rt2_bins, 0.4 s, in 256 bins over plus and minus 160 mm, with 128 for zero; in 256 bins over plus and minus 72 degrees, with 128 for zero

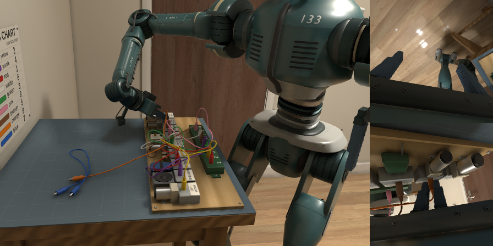R 167 -372 54, -81 11 -57, -13 -99 0, 10. L 379 334 227, 0 0 -100, 0 -100 0, 110. Base. Camera 862 368 444, -68 -63 -37, -69 72 5

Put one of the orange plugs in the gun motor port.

0 128 128 128 128 128 128 196 128 128 128 128 128 128 0 128 128 128
